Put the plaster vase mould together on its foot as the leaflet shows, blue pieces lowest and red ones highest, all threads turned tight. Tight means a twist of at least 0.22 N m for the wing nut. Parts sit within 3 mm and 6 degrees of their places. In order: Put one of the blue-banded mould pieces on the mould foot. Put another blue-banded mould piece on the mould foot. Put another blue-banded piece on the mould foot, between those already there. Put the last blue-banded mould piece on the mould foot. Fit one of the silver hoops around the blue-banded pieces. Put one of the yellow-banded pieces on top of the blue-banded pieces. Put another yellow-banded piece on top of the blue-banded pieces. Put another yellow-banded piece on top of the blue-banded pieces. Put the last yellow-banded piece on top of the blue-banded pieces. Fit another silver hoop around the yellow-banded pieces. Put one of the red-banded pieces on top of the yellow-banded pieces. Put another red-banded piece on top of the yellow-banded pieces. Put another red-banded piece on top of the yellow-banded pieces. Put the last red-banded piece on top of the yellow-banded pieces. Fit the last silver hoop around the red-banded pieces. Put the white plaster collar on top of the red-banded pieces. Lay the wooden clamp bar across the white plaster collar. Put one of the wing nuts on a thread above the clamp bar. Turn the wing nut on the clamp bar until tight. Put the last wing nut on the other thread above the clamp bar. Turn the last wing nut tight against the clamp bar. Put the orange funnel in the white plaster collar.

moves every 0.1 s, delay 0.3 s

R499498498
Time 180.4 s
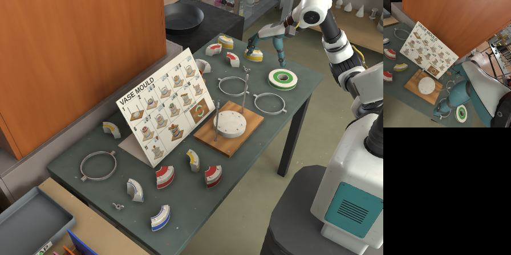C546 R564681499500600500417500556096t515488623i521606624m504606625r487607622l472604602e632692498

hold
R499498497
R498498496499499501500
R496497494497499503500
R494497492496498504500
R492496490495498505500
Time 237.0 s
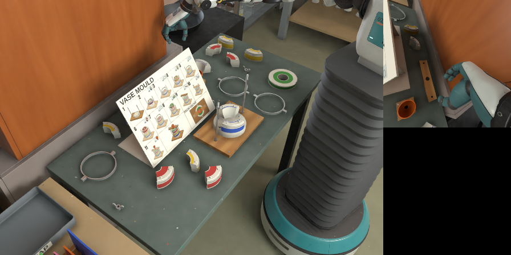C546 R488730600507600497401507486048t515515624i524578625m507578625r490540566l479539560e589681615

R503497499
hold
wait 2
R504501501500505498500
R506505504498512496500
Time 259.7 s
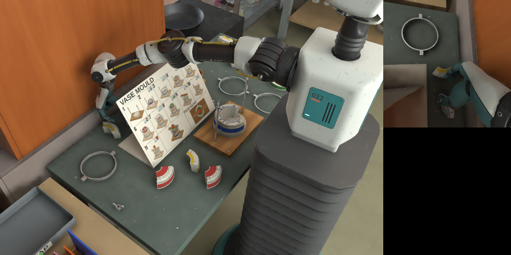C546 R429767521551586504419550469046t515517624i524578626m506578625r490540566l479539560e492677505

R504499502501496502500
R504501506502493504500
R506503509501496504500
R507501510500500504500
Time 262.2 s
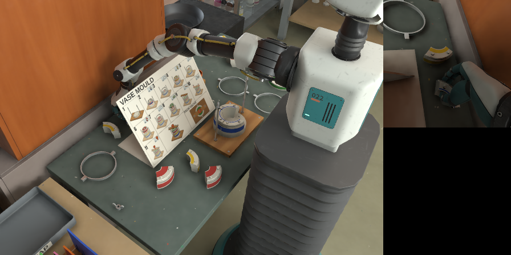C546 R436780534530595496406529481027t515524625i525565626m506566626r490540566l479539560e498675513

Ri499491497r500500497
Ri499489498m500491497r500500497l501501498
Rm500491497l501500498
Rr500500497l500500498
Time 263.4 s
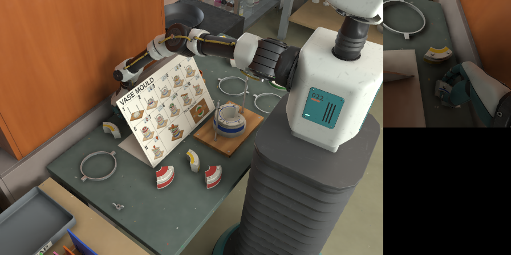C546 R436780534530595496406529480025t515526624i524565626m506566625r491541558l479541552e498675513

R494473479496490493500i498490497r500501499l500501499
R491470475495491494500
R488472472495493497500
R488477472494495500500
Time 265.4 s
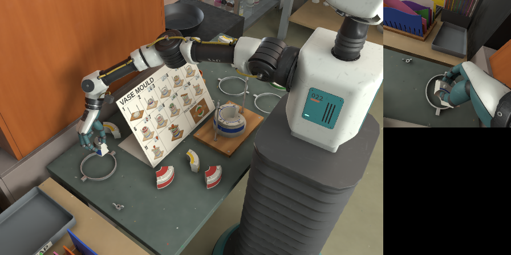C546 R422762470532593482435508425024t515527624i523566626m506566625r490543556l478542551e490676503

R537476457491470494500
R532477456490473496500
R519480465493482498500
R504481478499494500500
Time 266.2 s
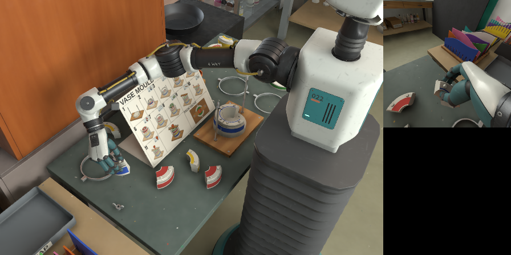C546 R442750444548588496488502401024t515527624i523566626m506566625r490543556l478542551e489680498

R453467492514533501500
R453467491513534501500
R454467492510535501500
R456465493507537502500
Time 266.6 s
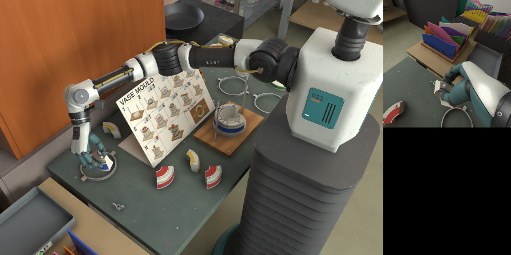C546 R427740442546589496458518411024t515527624i523566626m506566625r490543556l478542551e487679495

R458462495504538503500
R461459496501538504500
R463458498498538505500
R466458500497538506500
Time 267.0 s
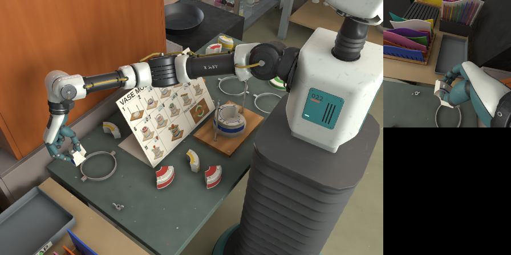C546 R407727438541590487422527444024t515527624i523566626m506566625r490543556l478542551e483683482

R469459502496538507500
R471460502495537508500
R475465502495532508500
R481472501496525506500
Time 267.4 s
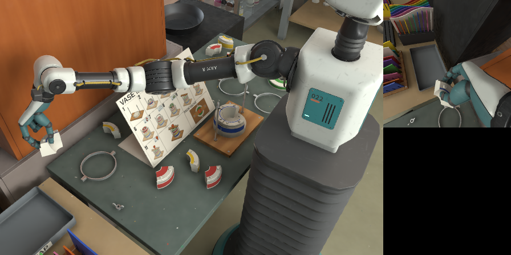C546 R389709437521592466402521497024t515527624i523566626m506566625r490543556l478542551e480681470

R490484500498514503500
R498493500
R502498500501501501500
hold
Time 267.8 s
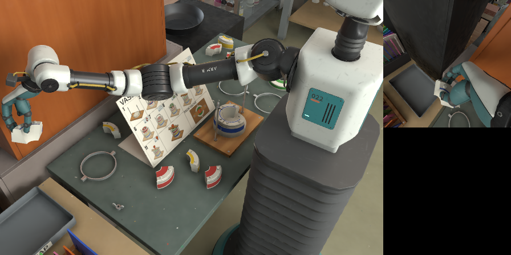C546 R378698437498590457407514533024t515527624i523566626m506566625r490543556l478542551e478679464

hold
hold
hold
hold
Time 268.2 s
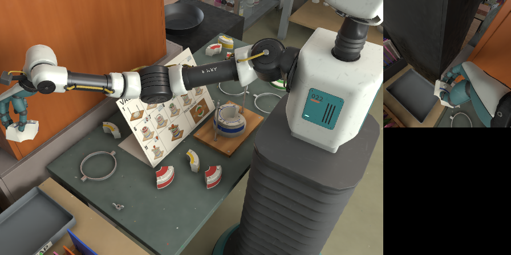C546 R377696437495590457408513537024t515527624i523566626m506566625r490543556l478542551e478678461

R505498501
Rt501519494i499489496m500492497
hold
hold
hold
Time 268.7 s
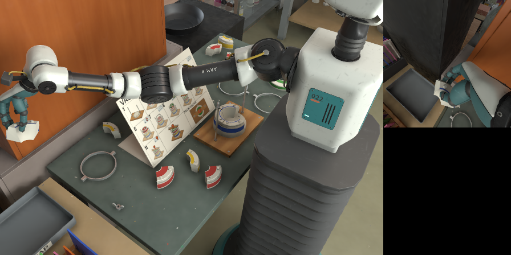C546 R377697437495590457408513537024t515527624i523566626m506566625r490543556l478542551e478679462

hold
B500504495
B499512485
B498521473
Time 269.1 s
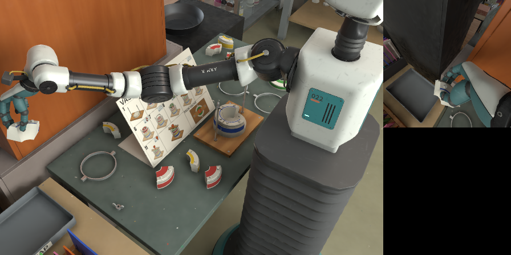C546 R377696437495590457408513537024t514527624i524566625m506567625r490543556l478542551e478679463

B498529462
B498536452
B498543443
Rt503519494 B499549435
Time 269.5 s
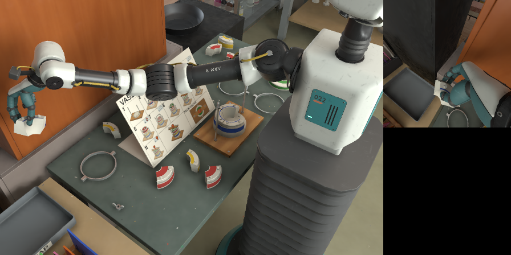C546 R384697448492590458411513544024t514527624i524566625m506567625r490543556l478542551e487679468

B499555428
B499558423
R503498498500500500500 B499560420
B499562418
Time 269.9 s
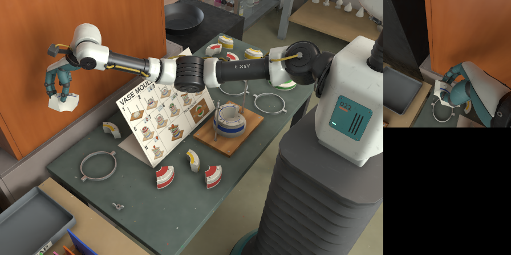C546 R403696473486590459419513557024t514527624i524566625m506567625r490543556l478542551e504679474

B499563417
B499561419
B499559422
B499555427
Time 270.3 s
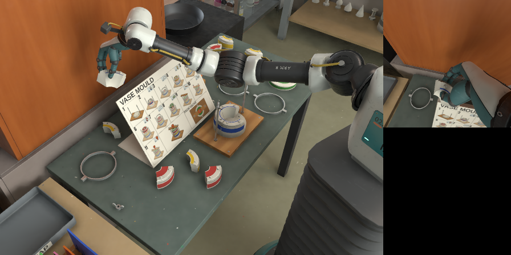C546 R438697503477590464434513574024t515527624i524566625m506567625r490543556l478542551e535679480

B499550434
B498544441
B498539448
B498531458
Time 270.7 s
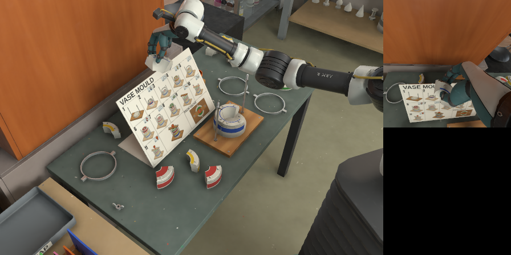C546 R480696524468590470454513588024t515527624i524566625m506567625r490543556l478542551e573679478

B499523469
B499514481
hold
hold
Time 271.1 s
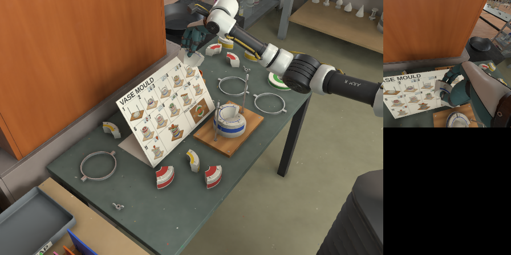C546 R504696531465590475466513593024t515527624i524566625m506567625r490543556l478542551e590679474

Rt504519495m499491497
hold
R503495496
hold
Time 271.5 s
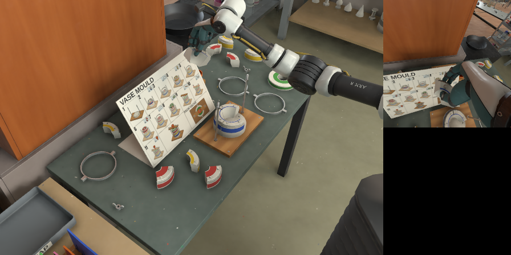C546 R506697532465590475467513593024t515527624i524566625m506566625r490543556l478542551e592679473

hold
hold
hold
R507504499500504498500t501519494m500493497
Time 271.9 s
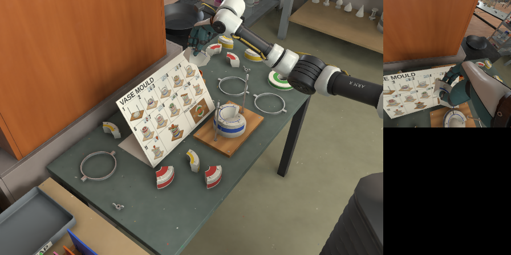C546 R506696532465590475467513593024t516527624i524566625m505566625r490543556l478542551e592679473

R514512499500508496500
R525524500500515493500
R534532501499522491500
R539537499498527490500
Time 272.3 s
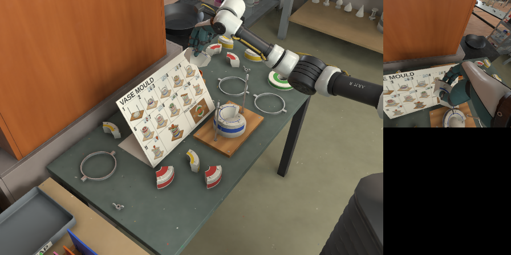C546 R508699532466591477472514595024t516527624i524566625m506566625r490543556l478542551e594681474

R540539496498529490500
R539540492497530491500
R538539490497530492500
R539541490496530493500
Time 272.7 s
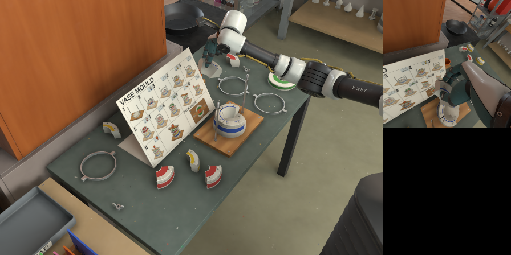C546 R520712532471594484502517599024t515527624i524566625m506566625r490543556l478542551e601687477

R542543491496530494500
R542542494495529495500
R540538496494527496500
R533530498494523498500
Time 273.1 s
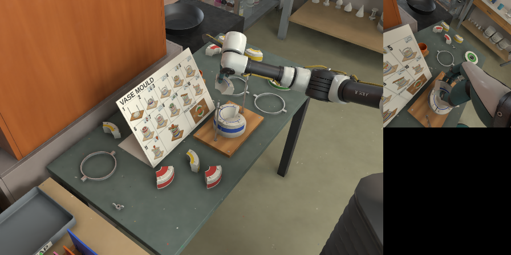C546 R535729530476597492543519588024t515527624i524566625m506566625r490543556l478542551e609693478

R526524499496518499500
R520519499497513499500
R517517499497511500500
R514517499497509500500
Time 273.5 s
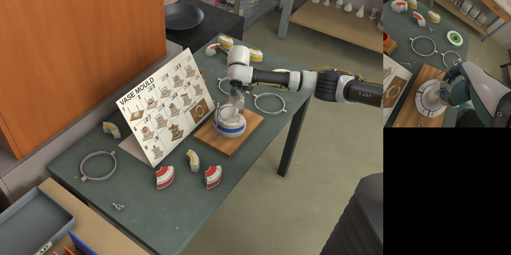C546 R550746529477597493574522564024t515527624i524566625m506566625r490543556l478542551e617695480

R512517500498508500500
R508511499
hold
R501498498
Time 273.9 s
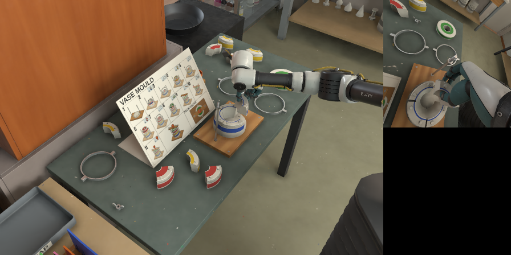C546 R556754529477597493582524553024t515527624i524566625m506566625r490543556l478542551e619696480

hold
hold
R500502499499501499500
R500508498498502499500
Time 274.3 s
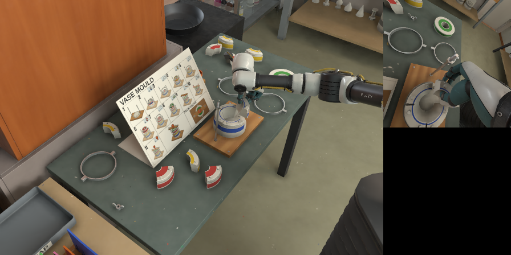C546 R557755529476597493582524552024t515527624i524566625m506566625r490543556l478542551e619696480

R499514497498501499500
R500517497
R501517498
R502515498
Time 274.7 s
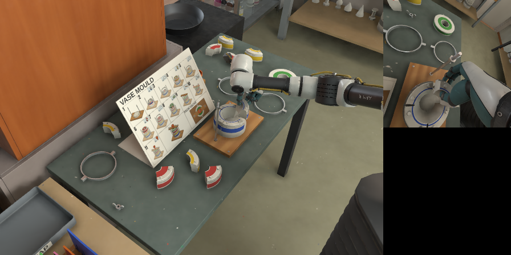C546 R556759529477597491583524550024t515527624i524566625m506566625r490543556l478542551e616699477

R500511498
R499507498
R499504498t501518494m500492497
R500502499
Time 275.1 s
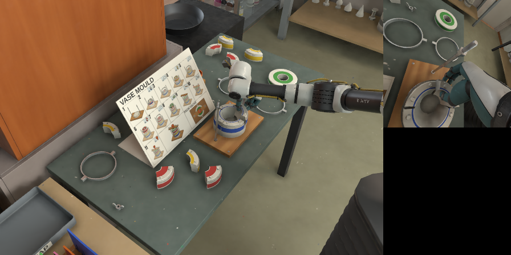C546 R556765529478597491583524550024t515527624i524566625m506566625r490543556l478542551e613702474

R501502499
R501502498
R501502498
R501502498
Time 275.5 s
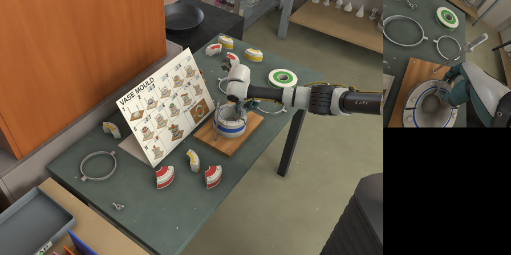C546 R555768529478597491583524550024t515527624i524566625m506566625r490543556l478542551e611704471

R501501498
R501501498
hold
hold
